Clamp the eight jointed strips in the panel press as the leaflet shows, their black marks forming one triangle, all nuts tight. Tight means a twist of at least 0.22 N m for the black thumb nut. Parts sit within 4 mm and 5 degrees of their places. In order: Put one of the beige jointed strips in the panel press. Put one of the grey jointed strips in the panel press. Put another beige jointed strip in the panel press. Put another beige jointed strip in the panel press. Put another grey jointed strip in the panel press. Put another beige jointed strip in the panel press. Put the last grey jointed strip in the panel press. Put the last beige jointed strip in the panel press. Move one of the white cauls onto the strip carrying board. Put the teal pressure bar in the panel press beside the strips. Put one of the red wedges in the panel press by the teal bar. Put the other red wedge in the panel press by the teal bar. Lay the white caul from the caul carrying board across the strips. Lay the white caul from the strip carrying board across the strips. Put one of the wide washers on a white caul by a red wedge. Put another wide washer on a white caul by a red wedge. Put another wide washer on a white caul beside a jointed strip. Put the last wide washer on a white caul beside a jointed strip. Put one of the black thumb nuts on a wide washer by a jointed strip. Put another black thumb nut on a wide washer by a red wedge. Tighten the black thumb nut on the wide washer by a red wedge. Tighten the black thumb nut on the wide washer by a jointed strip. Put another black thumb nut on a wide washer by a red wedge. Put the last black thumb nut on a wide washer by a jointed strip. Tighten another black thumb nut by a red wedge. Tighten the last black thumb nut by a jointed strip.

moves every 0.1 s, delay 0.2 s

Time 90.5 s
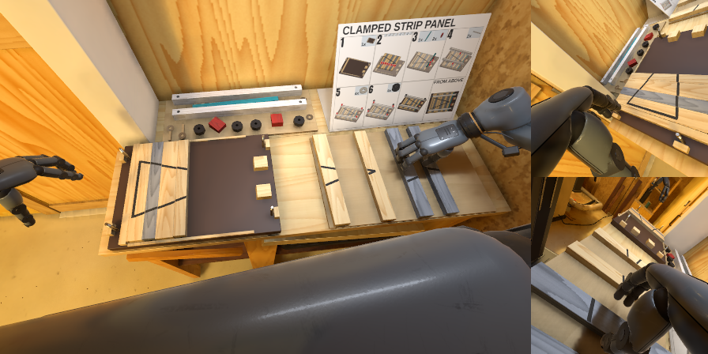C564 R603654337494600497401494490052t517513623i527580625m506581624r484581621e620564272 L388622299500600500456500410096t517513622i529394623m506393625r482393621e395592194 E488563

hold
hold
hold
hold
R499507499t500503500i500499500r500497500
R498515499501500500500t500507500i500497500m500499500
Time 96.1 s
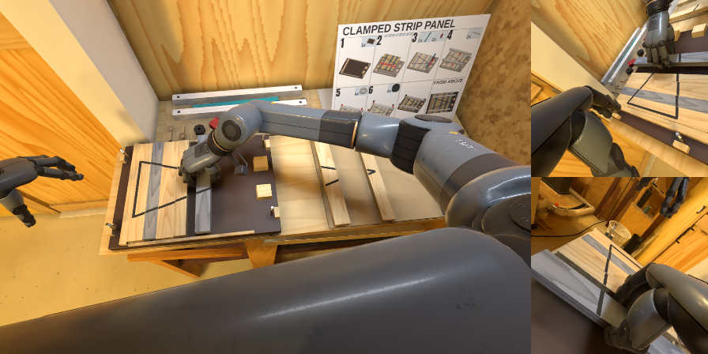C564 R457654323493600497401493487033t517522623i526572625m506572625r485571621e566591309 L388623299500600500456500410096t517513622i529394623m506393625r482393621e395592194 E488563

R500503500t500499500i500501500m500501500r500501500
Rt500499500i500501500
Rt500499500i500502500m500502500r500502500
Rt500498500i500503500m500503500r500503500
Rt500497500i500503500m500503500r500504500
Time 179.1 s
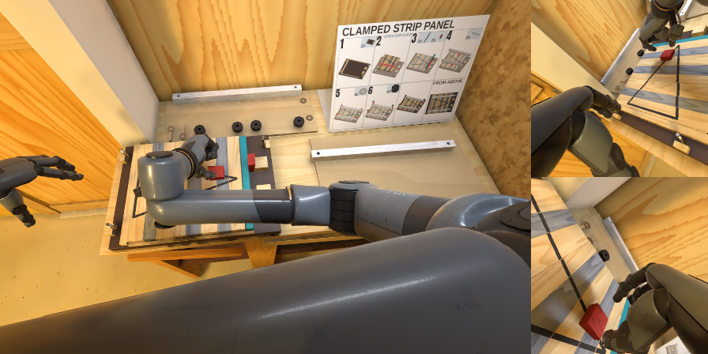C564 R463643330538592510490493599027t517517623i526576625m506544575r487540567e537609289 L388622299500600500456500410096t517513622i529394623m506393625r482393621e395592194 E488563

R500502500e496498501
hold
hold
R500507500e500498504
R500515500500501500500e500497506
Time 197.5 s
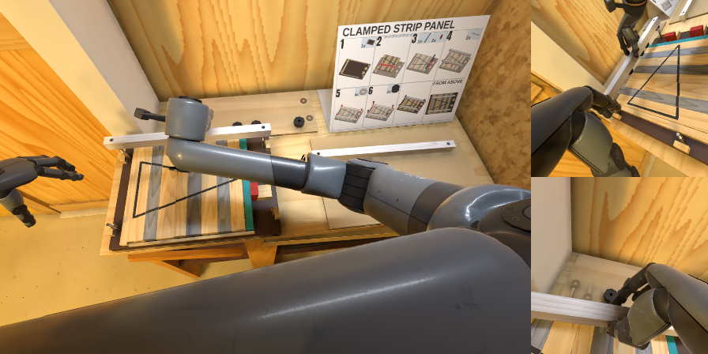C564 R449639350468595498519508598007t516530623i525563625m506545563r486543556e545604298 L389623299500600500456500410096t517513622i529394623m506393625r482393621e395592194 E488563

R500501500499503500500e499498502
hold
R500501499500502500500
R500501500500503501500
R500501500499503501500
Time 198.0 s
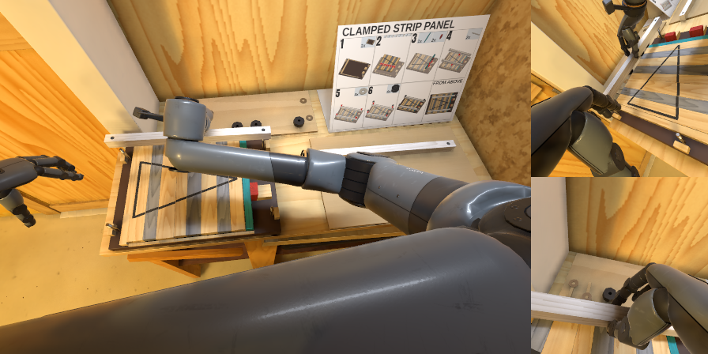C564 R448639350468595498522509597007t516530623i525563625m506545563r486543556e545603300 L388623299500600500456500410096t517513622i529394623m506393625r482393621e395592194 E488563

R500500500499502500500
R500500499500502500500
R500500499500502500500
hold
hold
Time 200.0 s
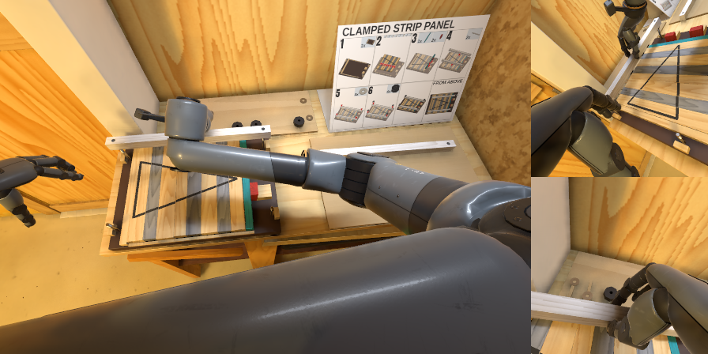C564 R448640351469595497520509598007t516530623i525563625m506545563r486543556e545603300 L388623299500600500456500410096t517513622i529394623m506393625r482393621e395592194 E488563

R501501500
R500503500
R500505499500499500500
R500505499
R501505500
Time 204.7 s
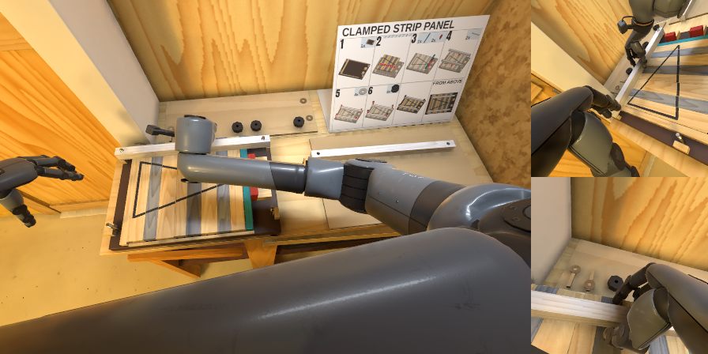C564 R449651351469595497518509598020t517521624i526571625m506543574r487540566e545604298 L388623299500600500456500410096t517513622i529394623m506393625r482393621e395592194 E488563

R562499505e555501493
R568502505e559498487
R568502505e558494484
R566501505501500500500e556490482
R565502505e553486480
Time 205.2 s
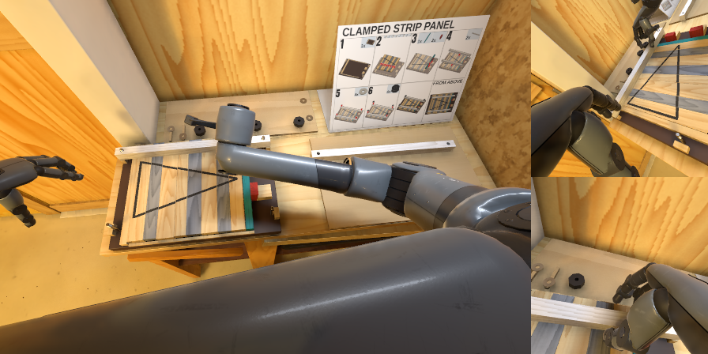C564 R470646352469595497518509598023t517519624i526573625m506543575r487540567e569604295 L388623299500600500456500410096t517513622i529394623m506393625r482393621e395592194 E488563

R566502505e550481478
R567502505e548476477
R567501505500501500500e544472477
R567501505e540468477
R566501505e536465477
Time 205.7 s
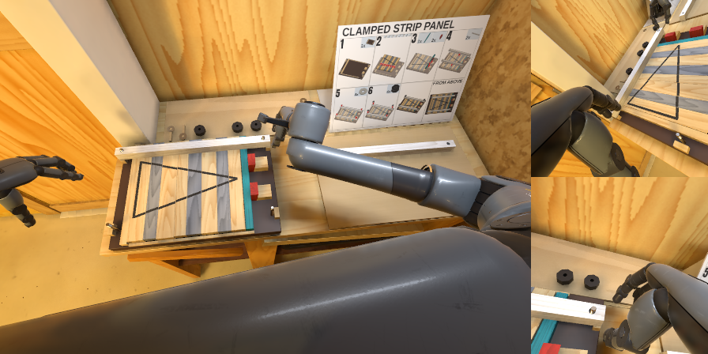C564 R506647355469595498519508598023t517519624i526574625m506543575r487540567e598596283 L388623299500600500456500410096t517513622i529394623m506393625r482393621e395592194 E488563

R566502504e532463478
R566502503e528461479
R566503500e523459480
R566503496e518459482
R566504494500501500500t500503500i500498500e515460482
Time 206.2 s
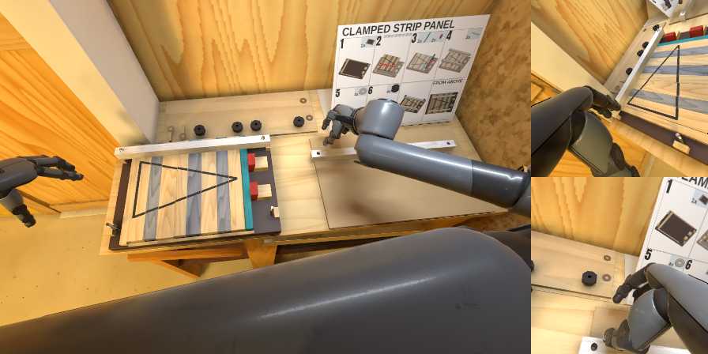C564 R546648358468595498519509598023t517519624i526574625m506543575r487540567e617576271 L388623299500600500456500410096t517513622i529394623m506393625r482393621e395592194 E488563

R565505491t500510498i499491498m500500499r500500499e511462484
R558506491t500503500i500498500m500501500r500500501
R544509493t501510498i499491498m500500499r500500499
R528509496t500497501i500503501m500500501r500500501
R513505498
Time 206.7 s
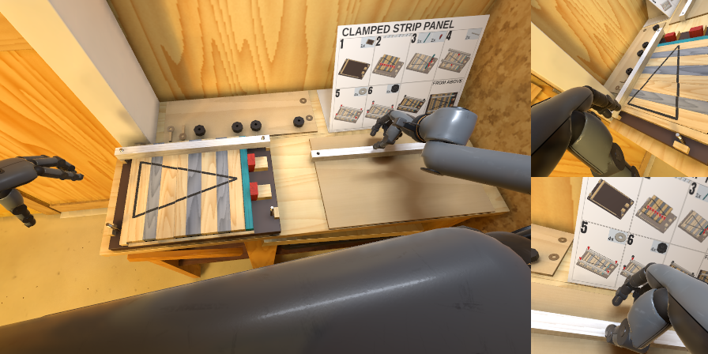C564 R581651354468595498520509598014t517525623i525568624m506544574r487540566e624556262 L388623299500600500456500410096t517513622i529394623m506393625r482393621e395592194 E488563

R503501500
hold
hold
Rt500499500
R500501500
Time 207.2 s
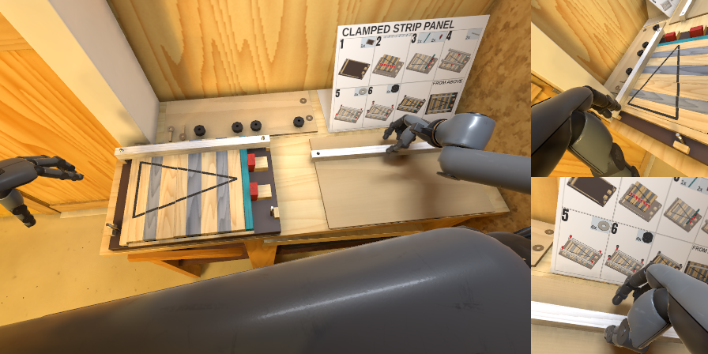C564 R589654353468595498520509598018t517523624i526570625m506544575r487540567e624554261 L388623299500600500456500410096t517513622i529394623m506393625r482393621e395592194 E488563

R500507500
R500514500
R499518499
R500518499
R500511500
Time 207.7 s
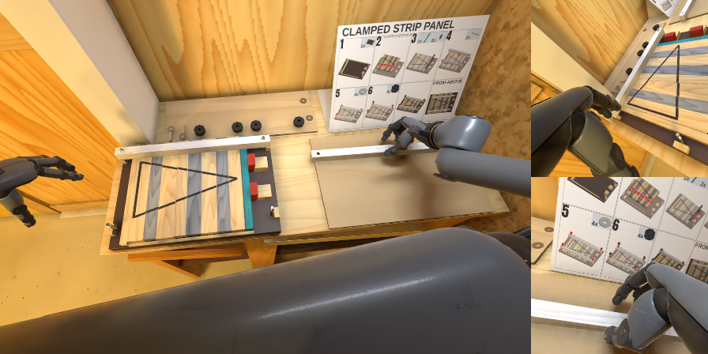C564 R588657353468595498520509598019t517522624i526571625m506544575r487540567e624557261 L388623299500600500456500410096t517513622i529394623m506393625r482393621e395592194 E488563

Rt500503500i500498500
R500500500t500505500i499495500
Rt500505500
Rt500505500i499495500
Rt500504500i499495500
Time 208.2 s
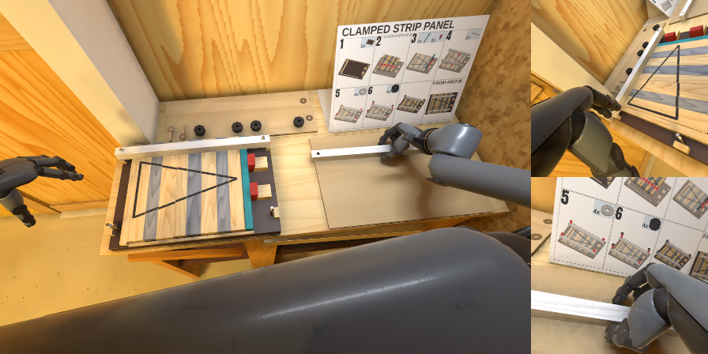C564 R588662353468595498520509598015t517524624i525569625m506544575r487540567e623563260 L388623299500600500456500410096t517513622i529394623m506393625r482393621e395592194 E488563

Rt500504500i500499500
Rt501503499i500495498
Rt502515495i499483494m500500498r500500497
Rt503526490i498472488m500500497
R500500500t504530488i498469486r500500497
R500498500t504530488m500500497r500500497
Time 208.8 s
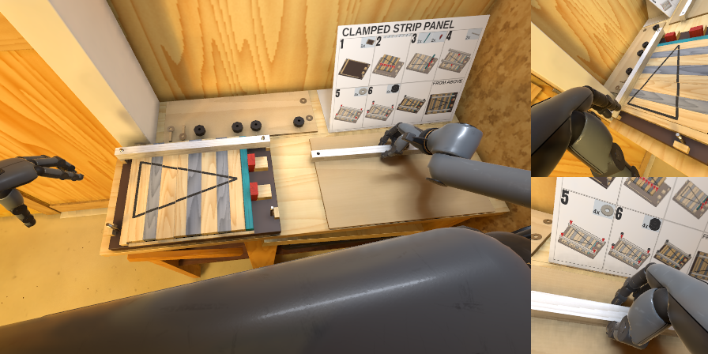C564 R588662353468595498520509598008t517529623i525564625m506544575r487540567e623563260 L388623299500600500456500410096t517513622i529394623m506393625r482393621e395592194 E488563

R500485499m500500497r500500497
R496470498t506530488m500500497r500500497
R479465491t509530488m500500497r500500497
R460469484
R447479478t511530488m500500497r500501497e501498493
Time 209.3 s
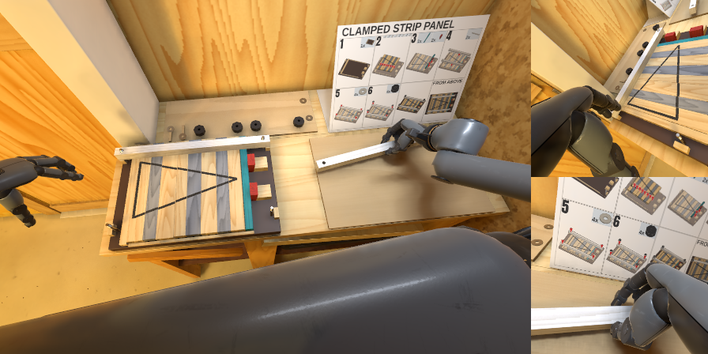C564 R588655352468595498521509597006t511531622i525562624m506544570r487540561e624557260 L388623299500600500456500410096t517513622i529394623m506393625r482393621e395592194 E488563

R441488476e500513493
R440494475m500500497r500501498e498526494
R440495475e495533497
R440494475e492537500
R440494475500499501500t511530488m500501499r500501499e488541503
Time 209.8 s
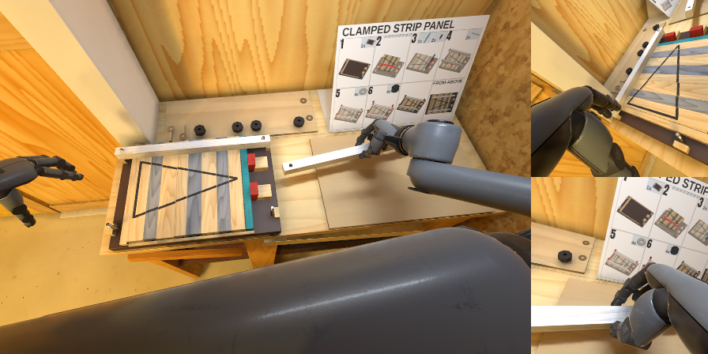C564 R561645341469595499521508597006t512531623i525562624m506544566r487541558e624559256 L388623299500600500456500410096t517513622i529394623m506393625r482393621e395592194 E488563

R439494475e483546506
R439494475e477549509
R440494475e470550512
R440495475e464549513
R440494475e457547515
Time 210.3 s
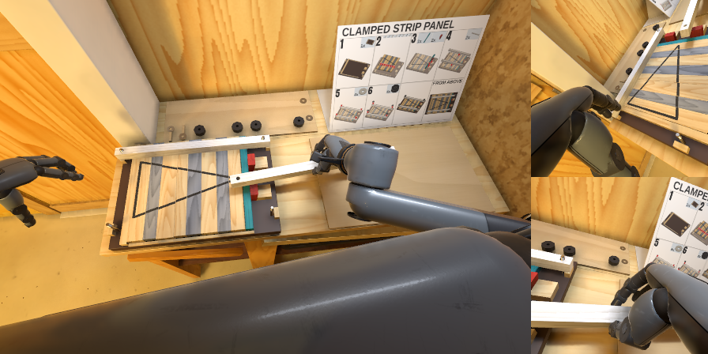C564 R528642328468595499520508598007t514530623i525562625m506545564r486542556e616583258 L388623299500600500456500410096t517513622i529394623m506393625r482393621e395592194 E488563

R440494475e452543515
R440494475t510531487e447538514
R440494475499499500500e443532513
R440495475e441526512
R440495475e439521509
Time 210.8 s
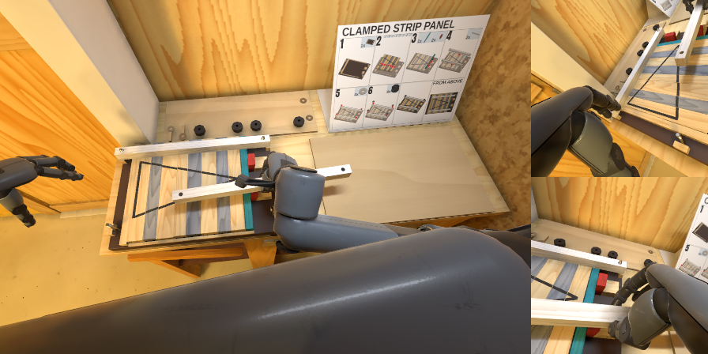C564 R495639314468595499520508598007t515530623i525562625m506545564r486542556e591608266 L388623299500600500456500410096t517513622i529394623m506393625r482393621e395592194 E488563

R440494475500499501500e439515506
R442494475e441509503
R455500480e455504500
R471506487e473501498
R486506494
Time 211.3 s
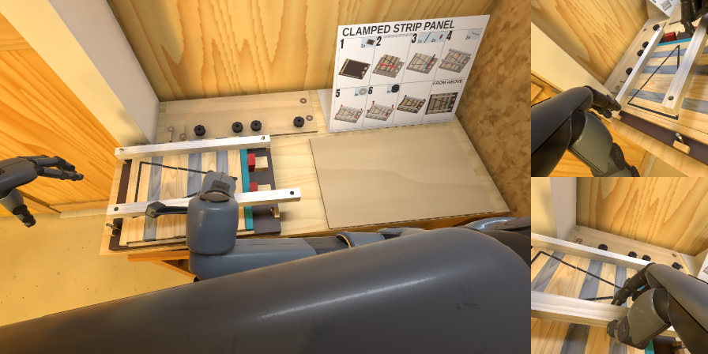C564 R466636302468595498519508598007t517530623i525563625m506545564r486542556e558618270 L388623299500600500456500410096t517513622i529394623m506393625r482393621e395592194 E488563

hold
hold
hold
hold
hold
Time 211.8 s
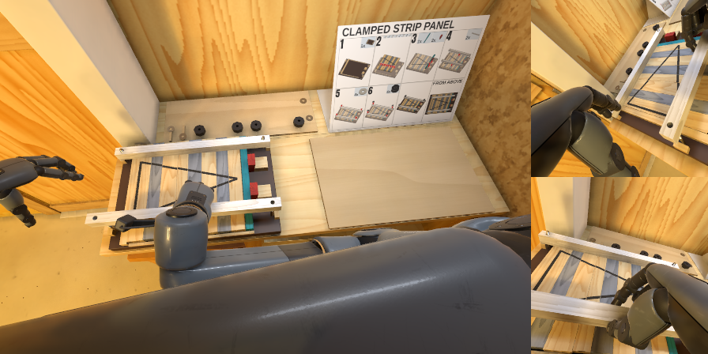C564 R454638297468595498519508598007t517530623i525563625m506545564r486542556e551619270 L388623299500600500456500410096t517513622i529394623m506393625r482393621e395592194 E488563

R500500500
R500500500500500499500
R500501500
R500501500500500499500
R500501500500500498500
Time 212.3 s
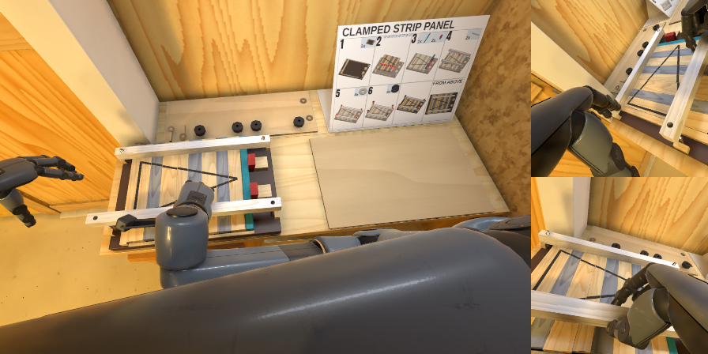C564 R454638297468595498519509598007t517530623i525563625m506545564r486542556e551619270 L388623299500600500456500410096t517513622i529394623m506393625r482393621e395592194 E488563

R500501500
hold
R500500500
hold
hold
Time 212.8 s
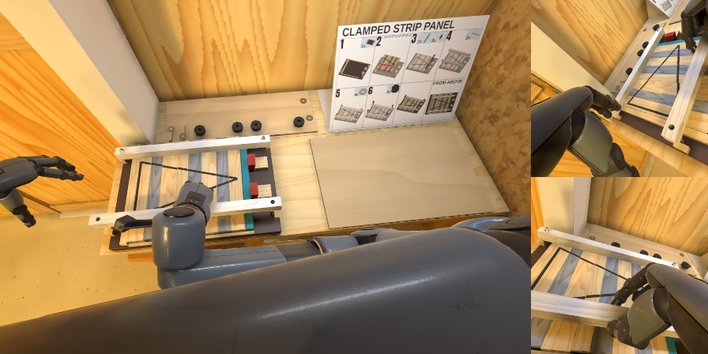C564 R454639297470595498519508598007t517530623i525563625m506545564r486542556e550619270 L388623299500600500456500410096t517513622i529394623m506393625r482393621e395592194 E488563

R500499499500500499500
R500501499
R500504500
R500505500
R500505500
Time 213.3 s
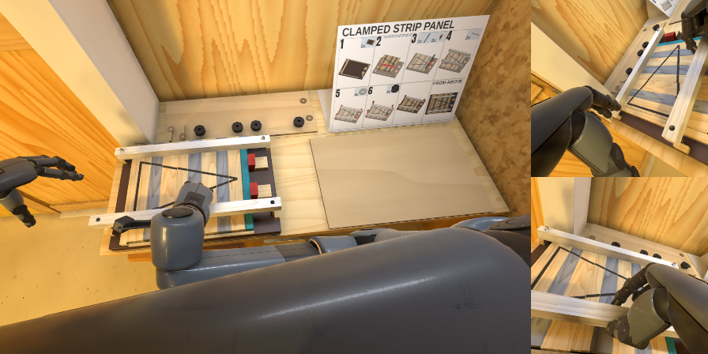C564 R454639297471596498519508598007t517530623i525563625m506545564r486542556e550619270 L388623299500600500456500410096t517513622i529394623m506393625r482393621e395592194 E488563

R501505500
R501505500
R500505500
R500505500
R501505500
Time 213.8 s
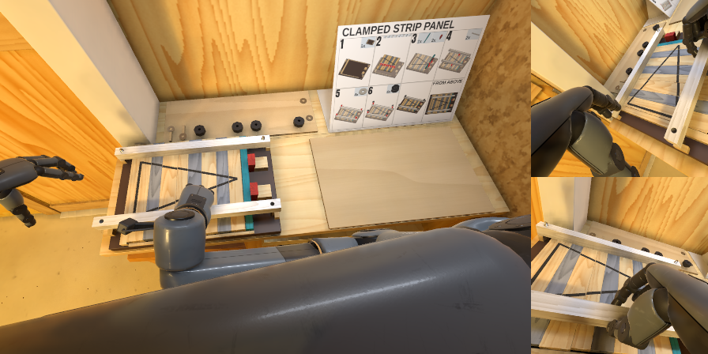C564 R454643297471596498519508598007t517530623i525563625m506545564r486542556e550619269 L388623299500600500456500410096t517513622i529394623m506393625r482393621e395592194 E488563

R501505500
R501503500
R502501500
R501500500
R499500501
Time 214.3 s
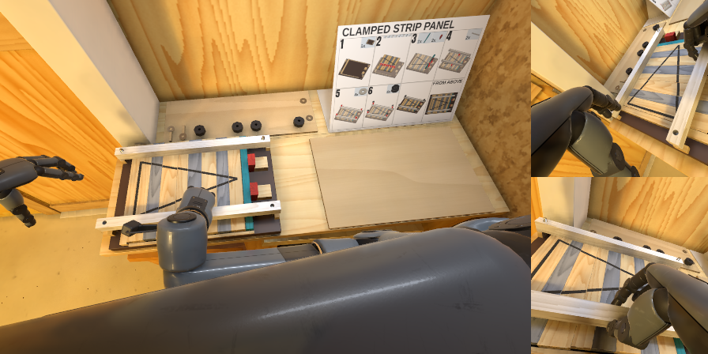C564 R454645297471596498519508598007t517530623i525563625m506545564r486542556e551619269 L388623299500600500456500410096t517513622i529394623m506393625r482393621e395592194 E488563

hold
R499500500
R499500498
R500500497
R501500498
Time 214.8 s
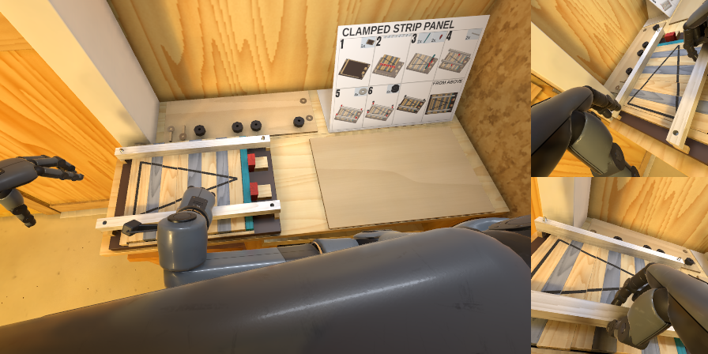C564 R454646297471596498519508598007t517530623i525563625m506545564r486542556e551619269 L388623299500600500456500410096t517513622i529394623m506393625r482393621e395592194 E488563

R501501499
R501503500
R501504501
R501505501
R500505500e502499503
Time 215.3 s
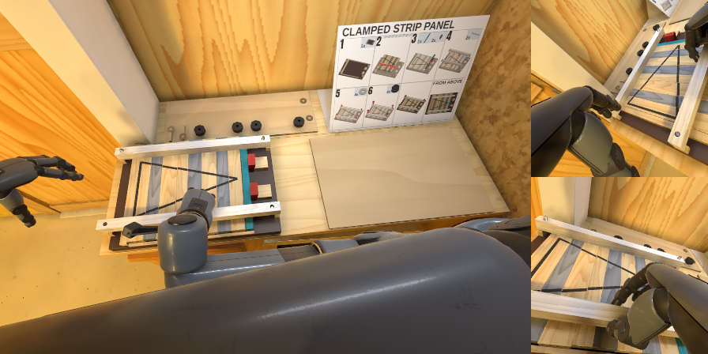C564 R454646297471596498519508598007t517530623i525563625m506545564r486542556e551619268 L388623299500600500456500410096t517513622i529394623m506393625r482393621e395592194 E488563

R500505500
R500505500
R500505500
R500504500
hold
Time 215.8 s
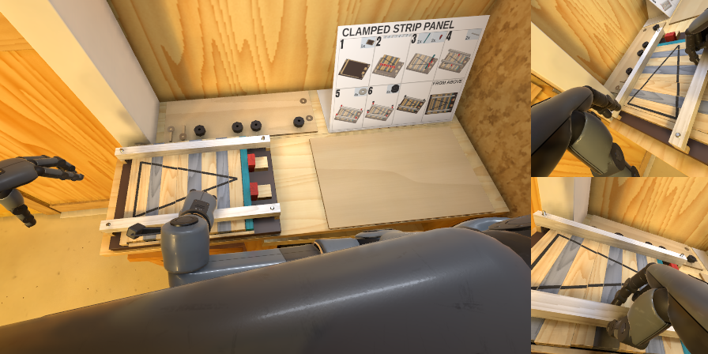C564 R454650297471596498519508598007t517530623i525563625m506545564r486542556e552619269 L388623299500600500456500410096t517513622i529394623m506393625r482393621e395592194 E488563

hold
Rt507529488i498472487
R500500500t503515496i499486495
Rt500499500i500500501
Ri500501500
Rt500499500i500501500
Rt501499500i500501499
Rt501497500i500503500
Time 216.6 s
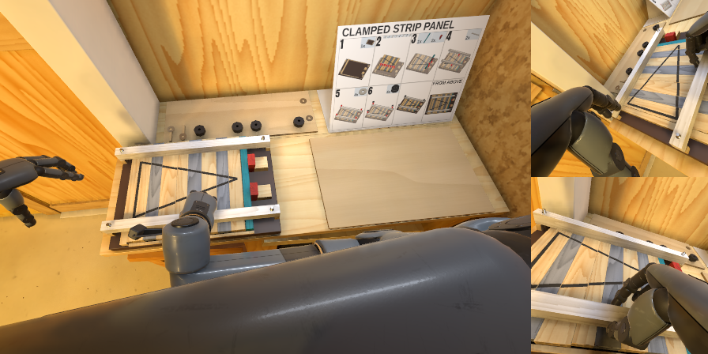C564 R454651297471596498519508598010t516529624i525564626m506545564r486542556e552619269 L388623299500600500456500410096t517513622i529394623m506393625r482393621e395592194 E488563

Rt501492500i501507500m500499504r500499504
Rm500500506r500499505
Rt500496500i500503500m500500506r500499505
Rm500500506r500499506
Rt500501500m500500505r500499505
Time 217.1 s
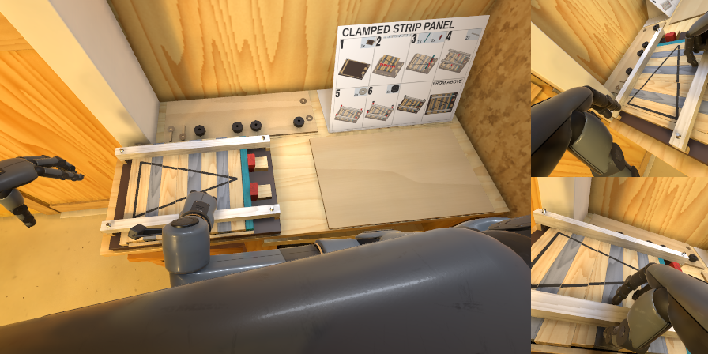C564 R454651297471596498519508598021t517521624i526572625m506544568r487541560e552619269 L388623299500600500456500410096t517513622i529394623m506393625r482393621e395592194 E488563

Rr500499504
R501492500m500500502
R501480500
R500480499
hold
